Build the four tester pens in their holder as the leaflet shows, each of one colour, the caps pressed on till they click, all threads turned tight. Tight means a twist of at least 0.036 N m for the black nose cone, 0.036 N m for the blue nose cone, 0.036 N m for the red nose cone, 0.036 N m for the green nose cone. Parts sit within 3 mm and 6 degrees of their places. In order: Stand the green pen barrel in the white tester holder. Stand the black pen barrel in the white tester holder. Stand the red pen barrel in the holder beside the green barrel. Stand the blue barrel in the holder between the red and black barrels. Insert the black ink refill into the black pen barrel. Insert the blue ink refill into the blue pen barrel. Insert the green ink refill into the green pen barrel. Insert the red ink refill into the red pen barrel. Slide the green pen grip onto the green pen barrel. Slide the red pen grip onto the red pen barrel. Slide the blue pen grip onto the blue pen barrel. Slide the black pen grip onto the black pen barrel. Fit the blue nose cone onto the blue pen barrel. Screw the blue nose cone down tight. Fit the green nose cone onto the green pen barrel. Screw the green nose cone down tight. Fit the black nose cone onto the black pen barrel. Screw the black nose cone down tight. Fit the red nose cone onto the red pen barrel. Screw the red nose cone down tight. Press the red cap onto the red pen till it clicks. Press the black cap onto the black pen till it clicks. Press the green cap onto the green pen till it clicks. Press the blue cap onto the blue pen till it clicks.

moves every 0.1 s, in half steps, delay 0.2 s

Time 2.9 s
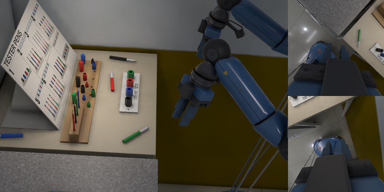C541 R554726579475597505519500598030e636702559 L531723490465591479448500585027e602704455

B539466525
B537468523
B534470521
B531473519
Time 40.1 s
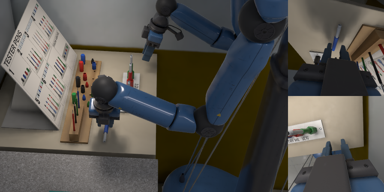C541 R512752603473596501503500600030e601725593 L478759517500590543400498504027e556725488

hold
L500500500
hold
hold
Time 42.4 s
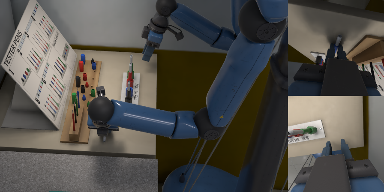C541 R512752603473596501503500600030e601725593 L479763517502585552400499506013e557726487

L500452500483530533500
L500448500479536539500
L499446498477540540500
L498448501478542542500
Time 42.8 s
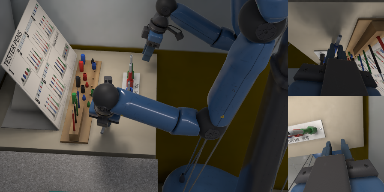C541 R512752603474596501503500600030e601725593 L479754516494589545404483521013e558726488

L500452504478542542500
L501454506477540540500
L504458512479540539500
L506462517479542539500
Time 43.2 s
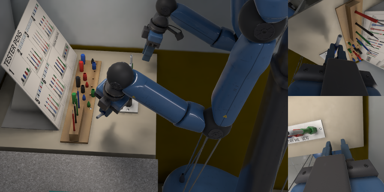C541 R512752603474596501503500600030e601725593 L479743517477591534425461554013e562727489

L509464522478542542500
L511466526478542542500
L512472530478542542500
L514476533478542542500
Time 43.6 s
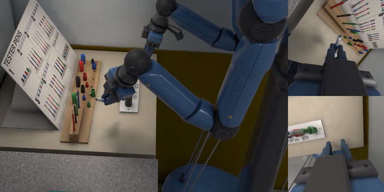C541 R512752603474596501503500600030e601725593 L480733521457585528466455583013e571728489

L515480535480542541500
L516484537480540541500
L518486540478540542500
L520484541478540542500
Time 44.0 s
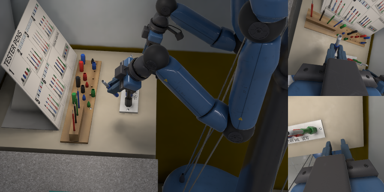C541 R512752603474596501503500600030e601725593 L483728529440574532508466594013e583727485

L521484543481540543500
L522484549481538543500
L529482564487528533500
L539484583494514514500
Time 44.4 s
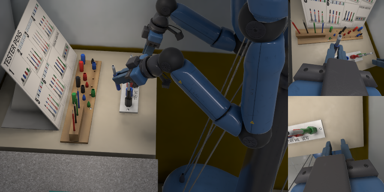C541 R512752603474596501503500600030e601725593 L487725537431560539541487591013e590726480

L542508584499504503500
L534550568
L519574544
L509576518
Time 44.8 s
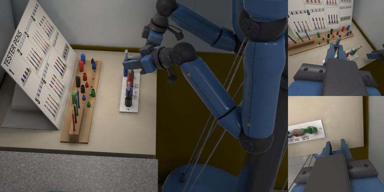C541 R512752603473596501503500600030e601725593 L495723553428552545553501585013e588726475

L503562501
L503542496
L501522497
hold
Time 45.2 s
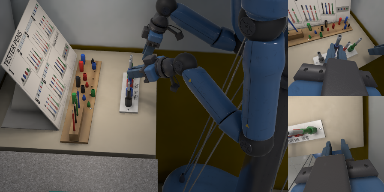C541 R512752603473596501503500600030e601725593 L498740559428552545553500585013e589725471

hold
hold
hold
L498504501
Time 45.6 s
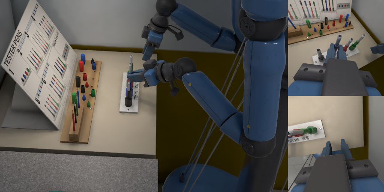C541 R512752603473596501503500600030e601725593 L498742559428552545553500585013e590725471

L498508501
L498512501
L500518500
L500522500
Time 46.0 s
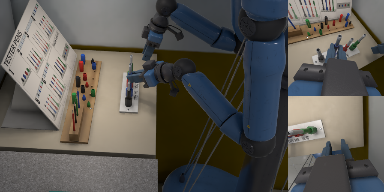C541 R512752603473596501503500600030e601725593 L497743559428552545553500585013e590725471

L500526500
L502526499
L502522499
L500514500
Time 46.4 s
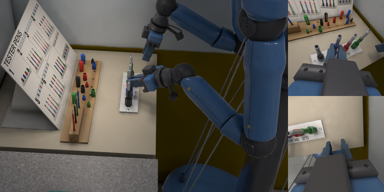C541 R512752603473596501503500600030e601725593 L498749559428552545553500585013e590725471

L500508500
hold
hold
L500500500500500500517
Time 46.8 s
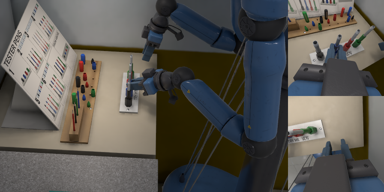C541 R512752603473596501503500600030e601725593 L498751559428552545553500585013e590725471

hold
hold
hold
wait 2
L502496499
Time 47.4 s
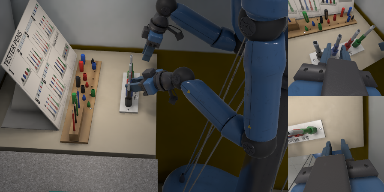C541 R512752603473596501503500600030e601725593 L498751559428552545553500585030e590725471

L511488495
L517476489
L512458492497496495500
L504442498496492488500
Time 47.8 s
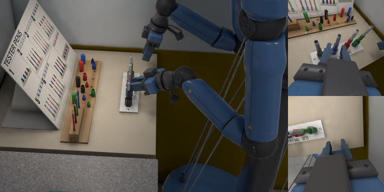C541 R512752603474596501503500600030e601725593 L499748558428552545553500585030e591724469

L498422501496488482500
L498408492493484477500
L506422462490480471500
L511454428489478468500
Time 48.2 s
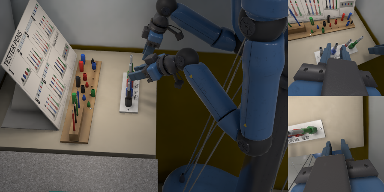C541 R512752603473596501503500600030e601725593 L500735557431561539547497588030e587726473

L514500406489478468500
L515542395490476467500
L516562392489476465500
L516566392488476466500
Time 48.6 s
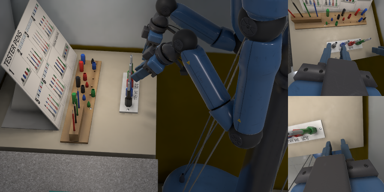C541 R512752603473596501503500600030e601725593 L503731538445581521528494596030e585727480

L515566395489478468500
L515562399489480470500
L515554412490482476500
L510542430493486481500
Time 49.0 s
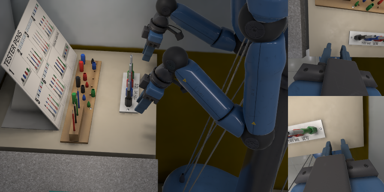C541 R512752603473596501503500600030e601725593 L506745515464593507511497599030e592726480

L507530452496490487500
L505518471496494493500
L502508486
hold
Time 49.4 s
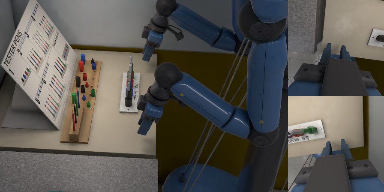C541 R512752603473596501503500600030e601725593 L508752503474596502504499600030e595726483

hold
R500498500 L500498500
R500490500e498492501 L500492500e500492500
R500478500e498478501 L500478500e500478500
R500466500e498466501 L500464500e498466501
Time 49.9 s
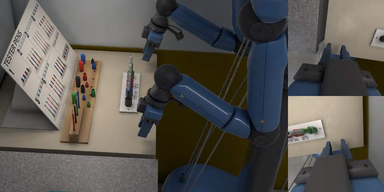C541 R512752603474596501503500600030e601725593 L508752503474597501503500600030e595725483

R500454500e496462500 L500454500e496462502
R500450500e494462501 L500450500e496462502
R500456500e498462501 L502456499e498462501
R500462500e500462500 L502462499e500462500
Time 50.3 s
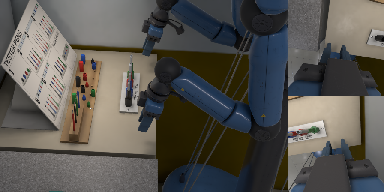C541 R512743603474596501503500600030e600717593 L508743503474596501503500600030e594717483

R500464500e500462500 L500464500e500462500
R500462500e500462500 L500462500e498462501
R500462500e500462500 L500464500e500462500
R500464500e500462500 L500464500e500462500
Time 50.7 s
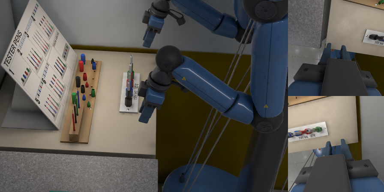C541 R512734603474596501503500600030e600708593 L508734503474597501503500600030e594709483

R500464500e500462500 L501464502e500462500
R502466499e502462499 L501466502e502462499
R502474499e506460499 L500476500e506460499
Re504476500 Le504476500
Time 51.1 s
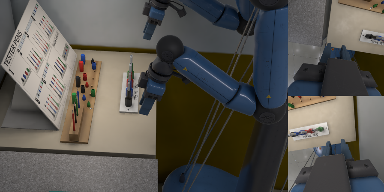C541 R511726603474596501503500600030e600700593 L508726503474597501503500600030e594700483

L500496500
hold
hold
R498498501 L500500500
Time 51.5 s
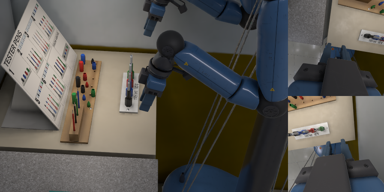C541 R512724603474596501503500600030e601697593 L508724503474597501503500600030e595697483

L498498501500500500485
L487494502500502500500
L473490504501504502500
L453496510501506502500
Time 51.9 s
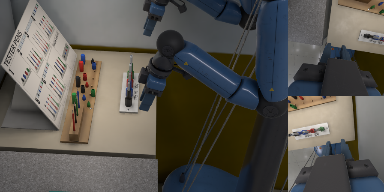C541 R512724603473596501503500600030e601697593 L508724503474597501503500600030e595697483

L434504515499508503500
L416510519501512506500
L404514523502514508500
L402516522501514506500
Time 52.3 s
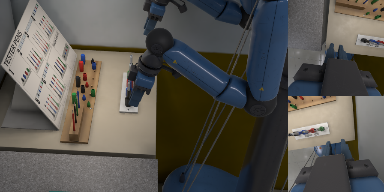C541 R512724603473596501503500600030e601697593 L496723506472596503509500600015e581699487

L402516522501514506500
L402516522502516508500
L403516521502514508500
L418512518501512506500
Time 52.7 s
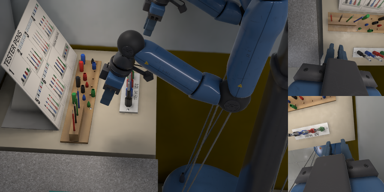C541 R512724603473596501503500600030e601697593 L473727511468594507520500598015e564698491

L436510516501508506500
L456506511500506504500
L476504505
L490502503
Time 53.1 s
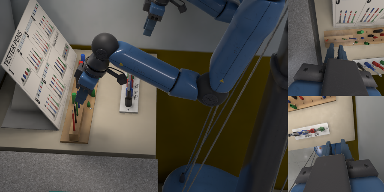C541 R511724603474596501503500600030e601697593 L458730514465593510528500596015e554696493

L498498501501500502500
hold
hold
L500510500
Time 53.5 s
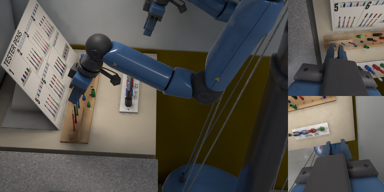C541 R512724603473596501503500600030e601697593 L454731515464593511529500596015e551696493

L500518500
L500522500
L500522500
L500518500
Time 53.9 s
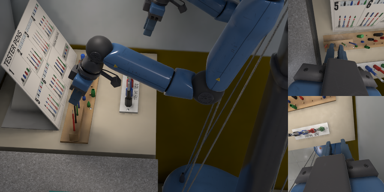C541 R512724603474596501503500600030e601697593 L454733515464593511529500596015e552696493

L500510500
L500504500
hold
hold
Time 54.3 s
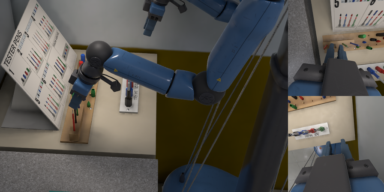C541 R512724603473596501503500600030e601697593 L454737515464593511529500596015e552696493

L500500500500500500485
hold
hold
hold
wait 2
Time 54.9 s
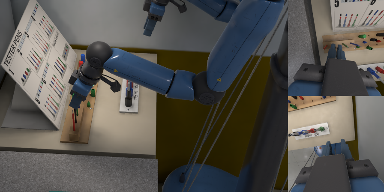C541 R512724603473596501503500600030e601697593 L454737515464593511529500596001e552696493

L502496499
L502482499
L500468500
L500456500
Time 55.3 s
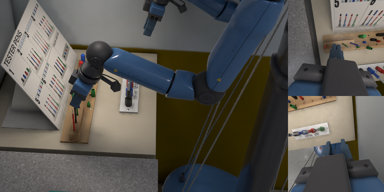C541 R512724603474596501503500600030e601697593 L454735515464593511529500596001e552696493

L503452501
L515454513500504500500
L536458527500506500500
L560460544502510499500
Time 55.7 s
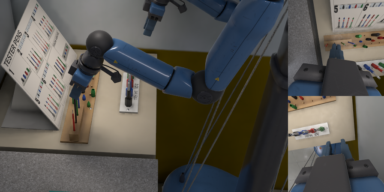C541 R511724603474596501503500600030e601697593 L456725516464593511530500595001e551696493

L577458560502514499500
L586460567499516498500
L589460567499518498500
L589460567502518499500
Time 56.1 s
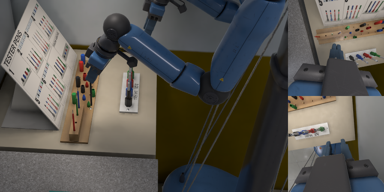C541 R512724603474596501503500600030e601697593 L469717526465593515538500593001e557697494

L586462567502516499500
L576472558501512497500
L562484548501510497500
L540498531500508500500
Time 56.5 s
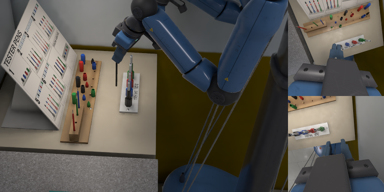C541 R512724603474596501503500600030e601697593 L490708542468593519550500587001e565698495

L521508516
L510508506
L503504501501502497500
hold
